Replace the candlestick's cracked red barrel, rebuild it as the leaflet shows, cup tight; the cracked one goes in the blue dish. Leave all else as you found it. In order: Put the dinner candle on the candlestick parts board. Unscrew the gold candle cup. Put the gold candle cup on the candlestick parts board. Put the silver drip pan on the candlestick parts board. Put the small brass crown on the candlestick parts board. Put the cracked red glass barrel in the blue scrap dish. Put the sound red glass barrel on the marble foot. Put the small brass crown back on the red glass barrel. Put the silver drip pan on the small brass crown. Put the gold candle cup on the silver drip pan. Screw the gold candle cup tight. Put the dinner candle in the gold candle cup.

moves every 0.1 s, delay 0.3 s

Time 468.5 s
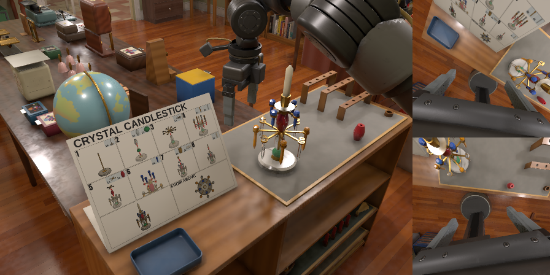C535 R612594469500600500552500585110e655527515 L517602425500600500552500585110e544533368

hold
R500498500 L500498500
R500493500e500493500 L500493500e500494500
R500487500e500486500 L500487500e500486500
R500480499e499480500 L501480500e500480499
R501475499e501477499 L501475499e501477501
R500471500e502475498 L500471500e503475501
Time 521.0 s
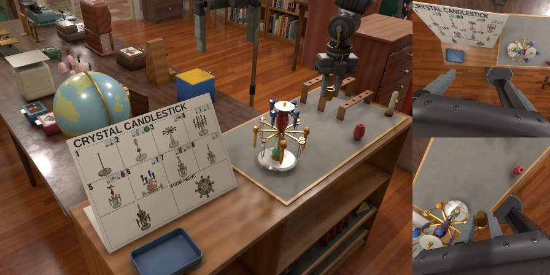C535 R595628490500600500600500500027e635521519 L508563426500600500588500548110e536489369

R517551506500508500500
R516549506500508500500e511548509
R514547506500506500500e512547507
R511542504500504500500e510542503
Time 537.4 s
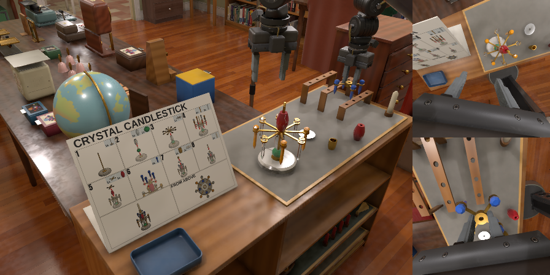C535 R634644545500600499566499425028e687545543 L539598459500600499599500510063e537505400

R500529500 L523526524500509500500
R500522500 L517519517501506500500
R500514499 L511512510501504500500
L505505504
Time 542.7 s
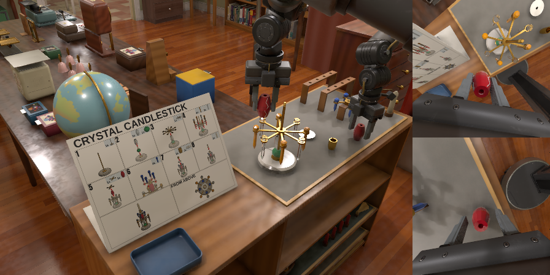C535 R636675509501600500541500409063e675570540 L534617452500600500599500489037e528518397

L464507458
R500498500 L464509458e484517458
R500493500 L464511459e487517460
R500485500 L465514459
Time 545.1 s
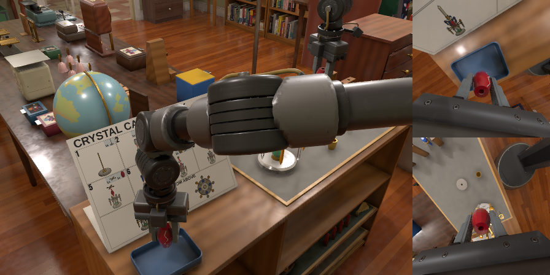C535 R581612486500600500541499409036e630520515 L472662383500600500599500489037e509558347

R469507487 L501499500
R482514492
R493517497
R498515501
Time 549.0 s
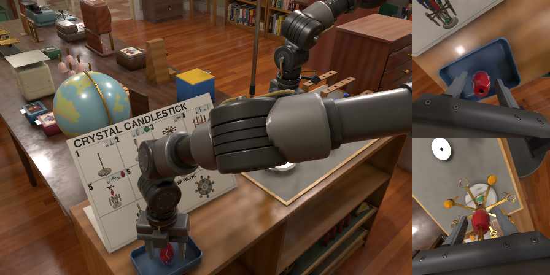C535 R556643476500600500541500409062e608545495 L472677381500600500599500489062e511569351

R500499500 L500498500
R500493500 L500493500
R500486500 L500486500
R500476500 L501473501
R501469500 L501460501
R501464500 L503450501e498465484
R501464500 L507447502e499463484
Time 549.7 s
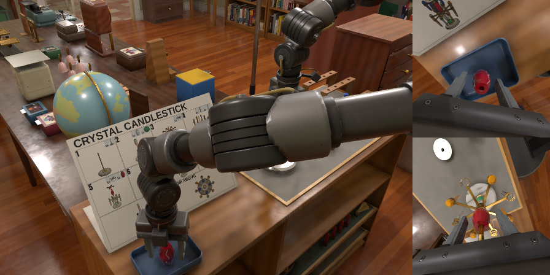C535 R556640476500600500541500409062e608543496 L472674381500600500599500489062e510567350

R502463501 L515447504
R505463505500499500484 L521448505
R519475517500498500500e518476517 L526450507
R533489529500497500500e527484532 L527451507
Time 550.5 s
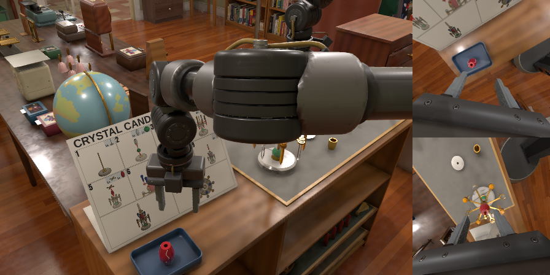C535 R563616482500600500543500410047e617525503 L483635384500600501599500489062e511543335

R542512537500496499500 L528451506e510463499
R541515536500496499500 L528451507e512461500
R540519536500497499500 L528451508e514459502
R539523535500497500500 L528451509e516459502
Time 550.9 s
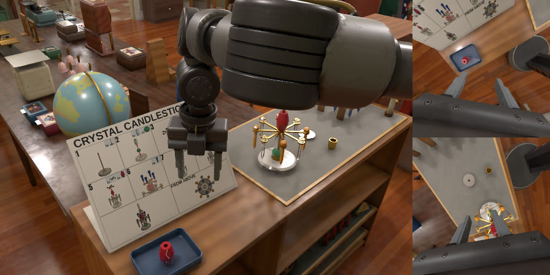C535 R580618498499600500547501412046e633524519 L494616387500600500599500489062e514529332

R538525535500496500500 L528452508e518460503
R538525535500496500500 L528451507e520460503
R537525534500497500500 L528451507e521462503
R538525534500497500500e538521518 L529452508e525461504
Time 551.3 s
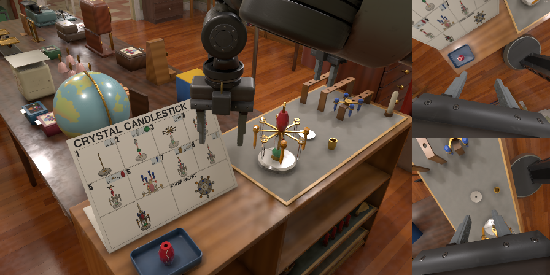C535 R597626512500600500551500414046e648527530 L505596390500600500599500489062e519514331

R538526534500496500500e540525517 L529452508e526463504
R538526535500496500500e540525514 L528451508e526467504
R537525535500497500500e539526511 L528450508
R537525533500497500500e538524508 L528452508e529469506
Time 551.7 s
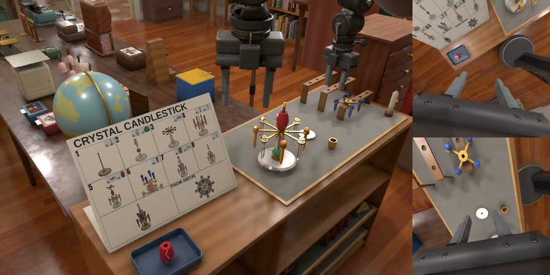C535 R612636526500600500556500417046e663534538 L516576392500600500599500489062e528498332

R535524532501497500500 L526455507e533467506
R532521529501497500500 L523459506
R524515521e521511502 L517470504
R515510513500499500500e516514501 L510482503
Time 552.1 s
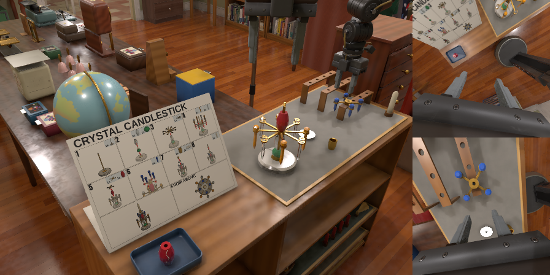C535 R628647540500600499560499420046e680545542 L527557395500600500599500489062e539485333

R505505506500499500500 L503492501
hold
L499500500
R500499499
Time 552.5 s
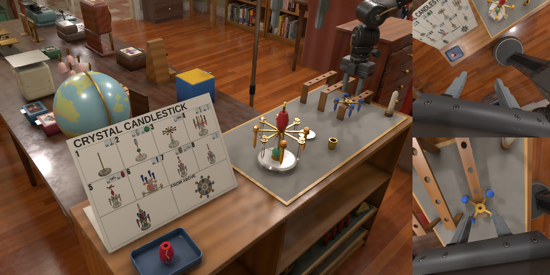C535 R639653549500600500562500422046e689550543 L535544397500600500599500489062e548477334

L501500500
hold
R500501500
R500505500
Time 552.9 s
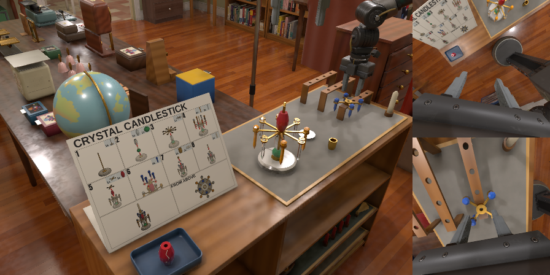C535 R639654549500600500563500422046e689551543 L535543397500600500599500489062e548476335

R500510499
R501519499500501500500
R501525499
R500523500
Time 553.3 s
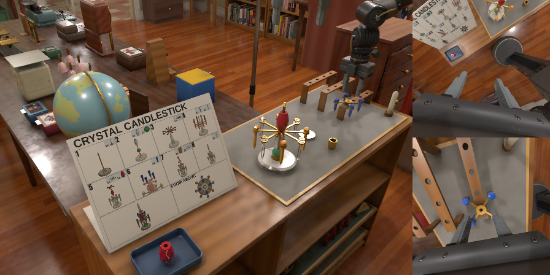C535 R639654549500600500563500422046e689551543 L535543397500600500599500489062e548476335

R500516500
R500508499
R500502499
hold
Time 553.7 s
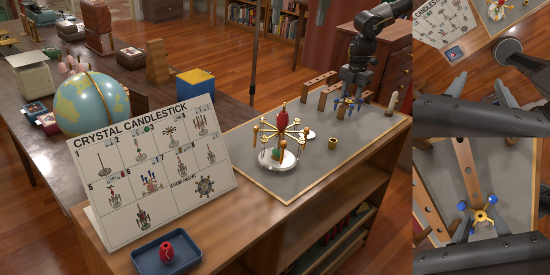C535 R639663549500600500562500422046e687556543 L535543397500600500599500489062e548476335

R500500500500500500475
R500500500
hold
hold
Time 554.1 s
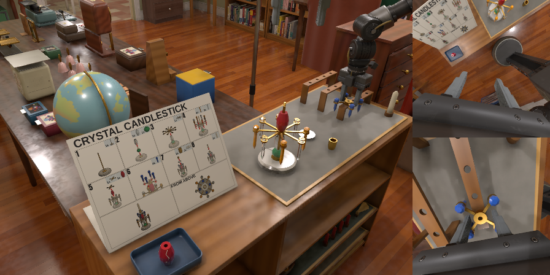C535 R639665549500600500562500422046e687558543 L535543397500600500599500489062e548476335

hold
hold
R500499500
R500494500
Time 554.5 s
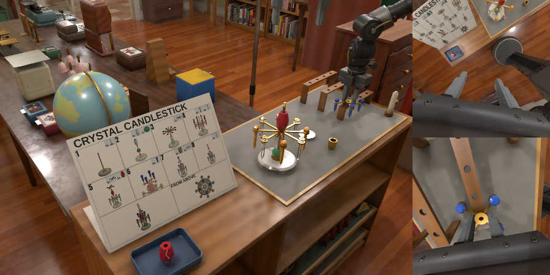C535 R639665549500600500562500422028e687558543 L535543397500600500599500489062e548476335

R500485500
R500471499
R498460498500499500500
R489456489500497500500
R478459480500494500500
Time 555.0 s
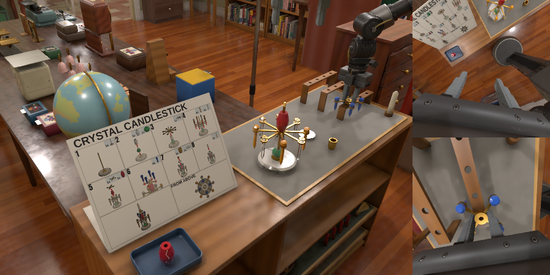C535 R639663549500600500562500422028e688556543 L535543397500600500599500489062e548476335

R470465473500491499500e473477497
R465469469500490499500
R463471467500489500500
R463471466500489500500
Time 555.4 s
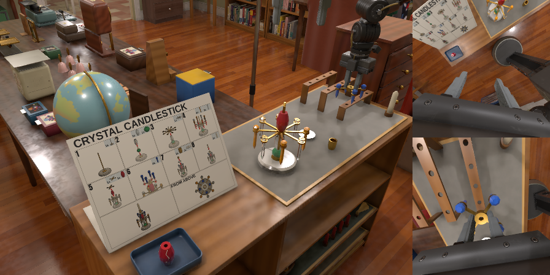C535 R635647545499600500565500424028e688548543 L536543397500600500599500489062e548476335

R464472467500489500500
R464472467500490500500
R464473467500490500500
R464472467500490500500e462478483
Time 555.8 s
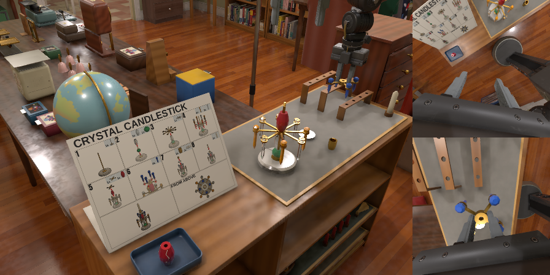C535 R620635532500600500576500435028e675540541 L535543397500600500599500489062e549477335

R464472467499489500500e461471478
R464472467500489500500e462470475
R464474466500489500500e464476474
R463476466500490500500e464482473
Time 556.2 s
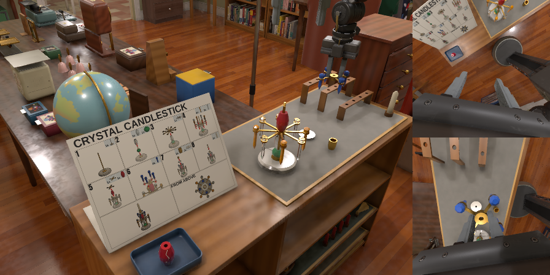C535 R605623519500600500584500446028e659532536 L535543397500600500599500489062e549476335

R462479465500490500500e463486471
R460482464500489501500e463489469
R460488464500489501500e463493467
R459492463500489500500e463496464
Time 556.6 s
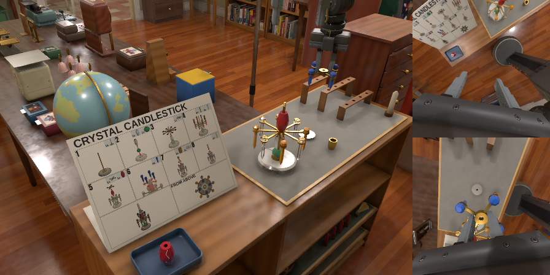C535 R590613506500600500592500460028e644522525 L535543397500600500599500489062e548476335

R459495462500490500500e462500461
R460498463500490500500e464502459
R466504469500491501500e471505465
R473510475500493501500
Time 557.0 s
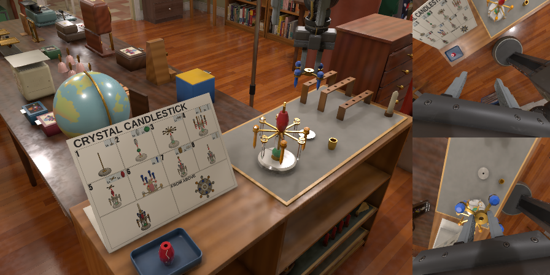C535 R574608492500600500597500474028e628518512 L535543397500600500599500489062e548476335

R483515485500496501500
R491519492500497500500
R496521497
R498521498
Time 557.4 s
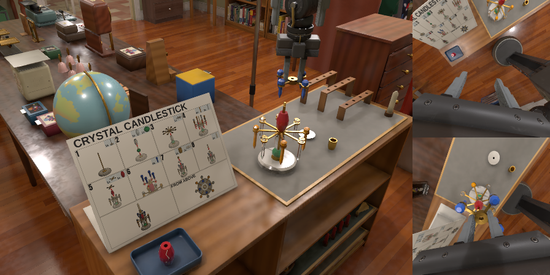C535 R559609478500600500599500487028e615521497 L535543397500600500599500489062e548476335

R499518499
R500515499
R500508500
R501503500
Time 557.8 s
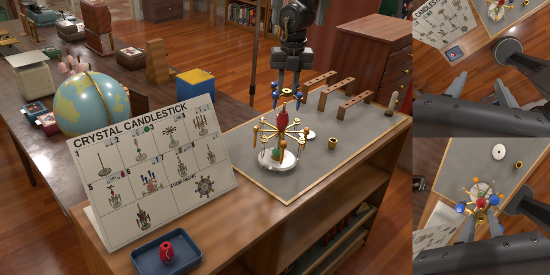C535 R556617476500600500599500489028e611526495 L535543397500600500599500489062e548476335

hold
hold
hold
R500500501
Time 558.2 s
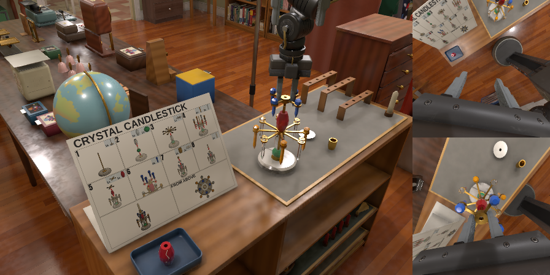C535 R556622476500600500599500489028e610529495 L535543397500600500599500489062e548476335

R501502501
R501504502
R501505501
R500504501
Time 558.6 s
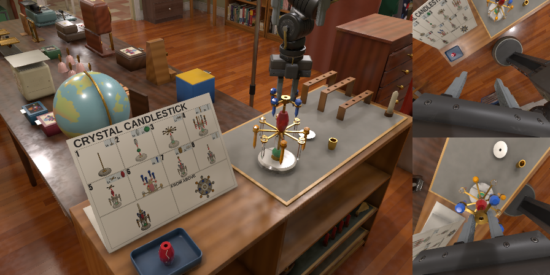C535 R556622476500600500599500489028e610529495 L535543397500600500599500489062e548476335

R500504500
R500503500
hold
hold
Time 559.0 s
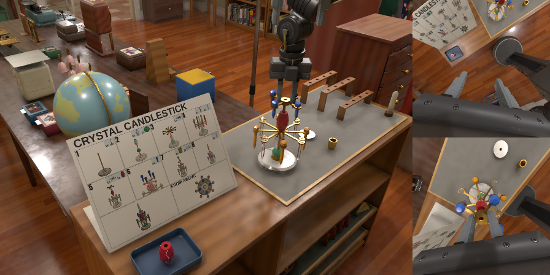C535 R556624476500600500599500489028e610531495 L535543397500600500599500489062e548476335

hold
R501503500
R501507500
R500512500
R500514501
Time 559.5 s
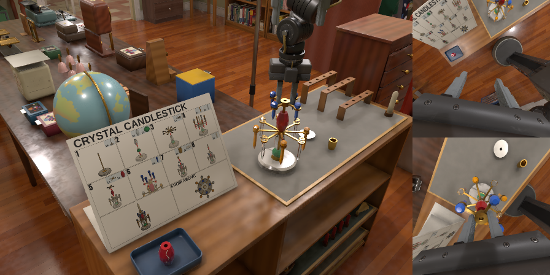C535 R556625476500600500599500489028e610531495 L535543397500600500599500489062e548476335

R500512500
R501508500
hold
R500501500500500500518
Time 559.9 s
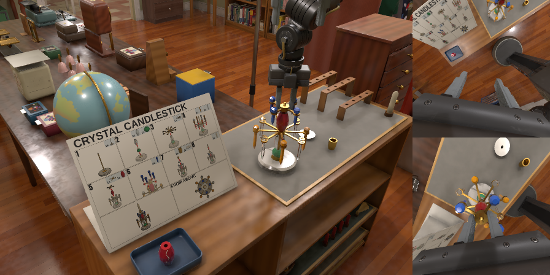C535 R556630476500600500599500489028e609534495 L535543397500600500599500489062e548476335

hold
hold
hold
R500499500
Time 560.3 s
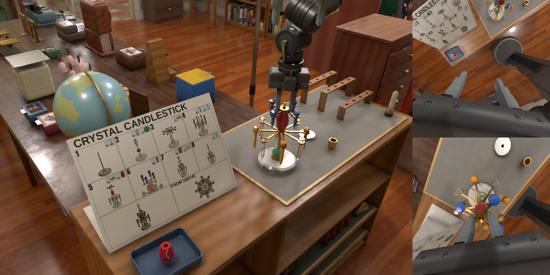C535 R556631476500600500599500489032e609536495 L535543397500600500599500489062e548476335

R501493500
R501486500
R500477500
R502471502500500500532
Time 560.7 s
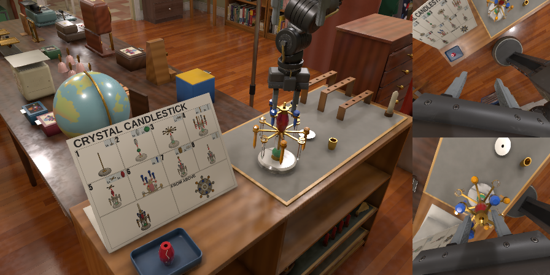C535 R556631476500600500599500489046e609536495 L535543397500600500599500489062e548476335

R509469510
R518475521499501500500
R528486532
R534496540500502500500
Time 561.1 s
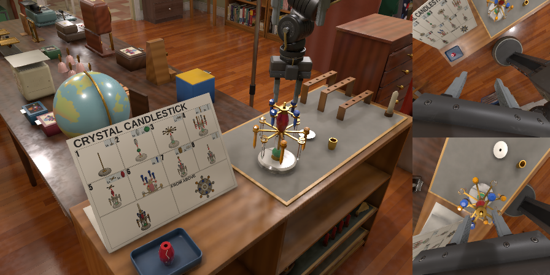C535 R557621477500600500599500489054e611530495 L535543397500600500599500489062e548476335

R537505542
R536510542500502500500
R534519538
R529529533500502499500
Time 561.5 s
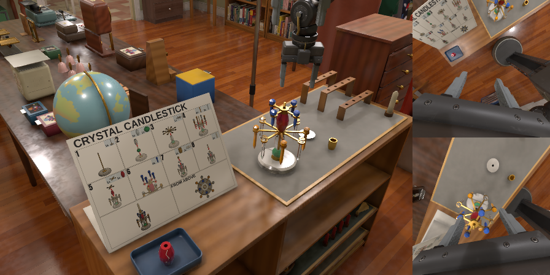C535 R568616490500600500599500487078e621524507 L535543397500600500599500489062e548476335

R524540527500502499500
R518548521500502500500
R514552516500502500500
R511553513
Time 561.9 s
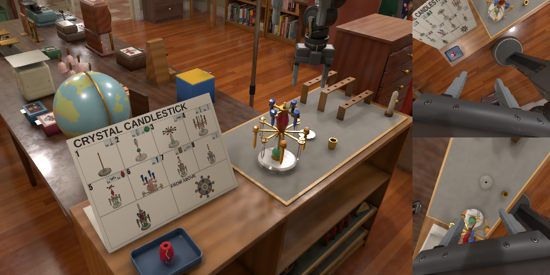C535 R581625505500600500599500485078e633528520 L535543397500600500599500489062e548476335

R510553512500502500500
R510553511
R510550511
R509544510501501501500
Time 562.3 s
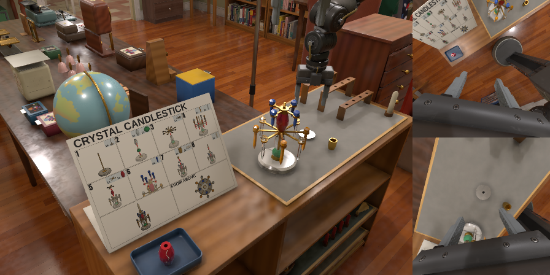C535 R587647511500600500598500483078e636542526 L535543397500600500599500489062e548476335

R506532508
R504519504
R502509502500501500500
hold
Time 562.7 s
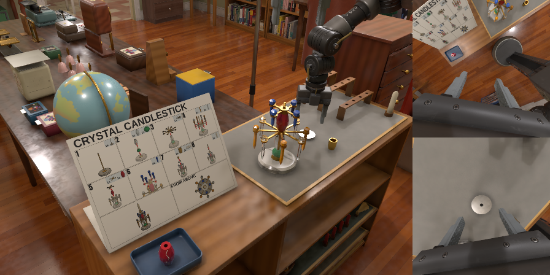C535 R591666515500600500598500481078e637556527 L535543397500600500599500489062e548476335

hold
hold
R500504500
R499509499
R499518499
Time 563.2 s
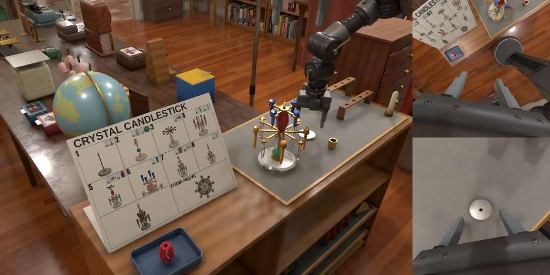C535 R592670516500600500598500480078e637560527 L535543397500600500599500489062e548476335

R499523499
R500521499
R500514500
R500507500
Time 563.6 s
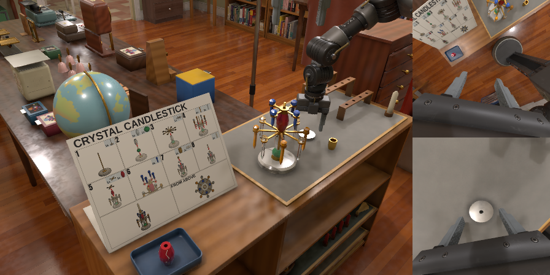C535 R592675516500600500598500480078e637563526 L535543397500600500599500489062e548476335

hold
hold
R500500500500500500476
hold
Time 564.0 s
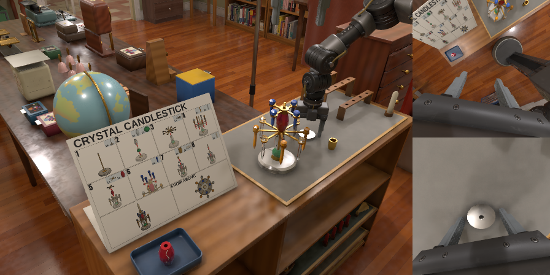C535 R591680516500600500598500480078e636568524 L535543397500600500599500489062e548476335

hold
hold
R501498500
R500494500e500492501
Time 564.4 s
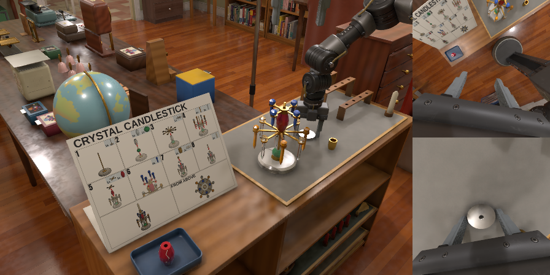C535 R591680516500600500598500480059e636568524 L535543397500600500599500489062e548476335

R500487500
R499474499
R498462498
R496453495500499500500
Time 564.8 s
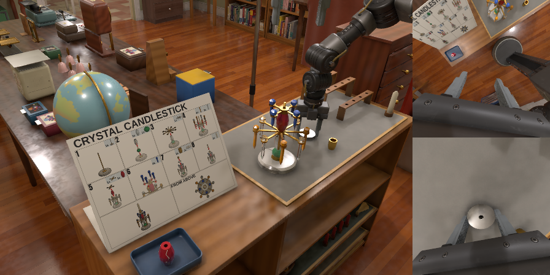C535 R591679516500600500598500480057e636567524 L535543397500600500599500489062e548477335

R494450491
R491448489500498500500
R490448489
R489448488500498499500
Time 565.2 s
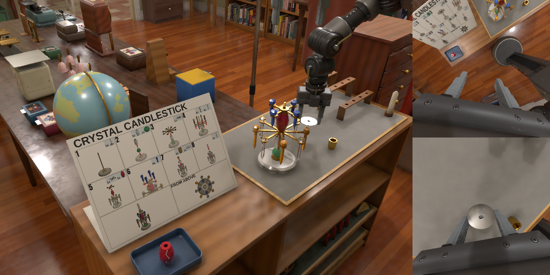C535 R590663514500600500598500481057e637557527 L535543397500600500599500489062e548477335

R489448488
R489449487500498500500
R488449486
R484454480499498500500
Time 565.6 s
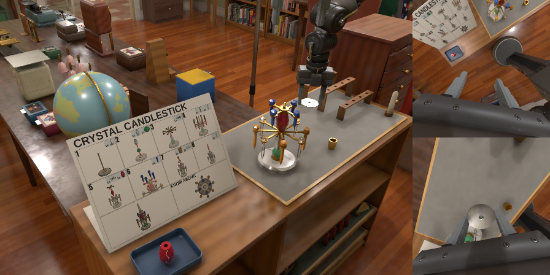C535 R586642510500600500599500483057e636542526 L535543397500600500599500489062e549477335

R478461475
R471470468500498499500
R468480463e470485466
R466490459500498500500
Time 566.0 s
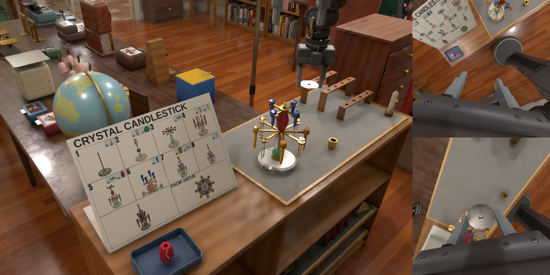C535 R580622503499600500599500485057e635529522 L535543397500600500599500489062e548477335

R465495460
R468500463500498501500
R472502468
R480509477
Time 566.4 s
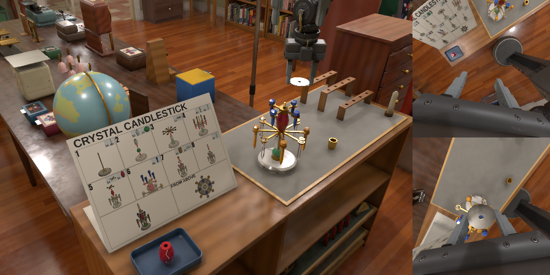C535 R567615488500600500599500487057e623523509 L535543397500600500599500489062e548476335

R489515487
R496517495
R499514499
R500508501
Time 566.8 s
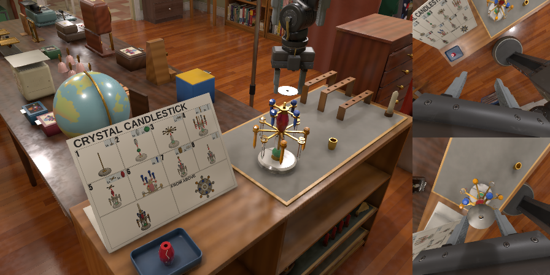C535 R557617477500600500599500489057e612525496 L535543397500600500599500489062e548476335

R501503500
hold
hold
hold
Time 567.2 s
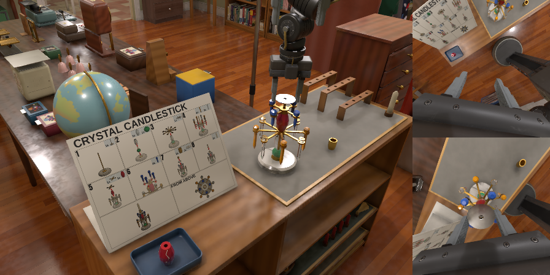C535 R556622476500600500599500489057e611530495 L535543397500600500599500489062e548476335

R500501501
R500503501
R501504500
R501505500
R500505500
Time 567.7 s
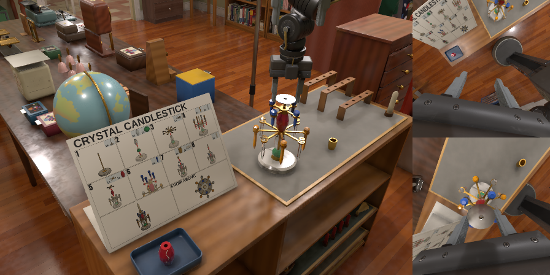C535 R556622476500600500599500489057e611530495 L535543397500600500599500489062e548476335

R500504500
R500503500
hold
hold
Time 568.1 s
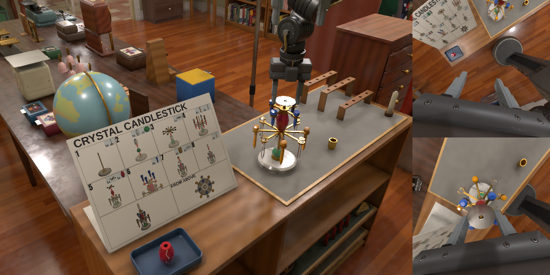C535 R556624476500600500599500489057e610531496 L535543397500600500599500489062e548476335

hold
R500503500
R500506500
R500508500
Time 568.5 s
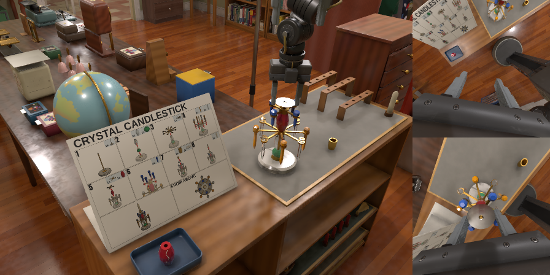C535 R556625476500600500599500489057e610532496 L535543397500600500599500489062e548476335

R500507500
hold
R501502500500500500521
R501500500
